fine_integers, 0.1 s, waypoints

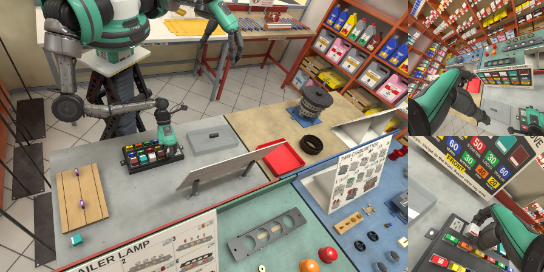R 406 -160 67, 0 -2 -100, 82 -57 1, 23, tips 16 27 124, 24 65 125, 7 65 125, -10 43 56, -22 42 51. L 490 -85 554, 0 0 -100, -100 0 0, 96, tips 15 12 123, 21 -106 124, 4 -106 125, -13 -107 122, -28 -104 102. Base. Camera 710 -685 871, -20 64 -74, 86 48 19
40646,-15988,6747,27721,14468,-159,2311,1558,2693,12377,2392,6504,12497,652,6505,12490,-1026,4300,5600,-2203,4222,5089,49013,-8467,55447,22202,-22203,-3,9600,1509,1199,12309,2108,-10568,12422,399,-10623,12529,-1252,-10686,12156,-2813,-10441,10220,0,0,0

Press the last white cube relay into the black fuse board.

40650,-15950,6439,27720,14483,-170,838,1614,4206,11944,2290,5802,12320,608,5809,12232,-1060,4251,5582,-2149,4178,5118,49060,-8458,55458,22219,-22200,-5,9600,1509,1199,12309,2108,-10568,12422,399,-10623,12529,-1252,-10686,12156,-2814,-10441,10220,-4,-37,10
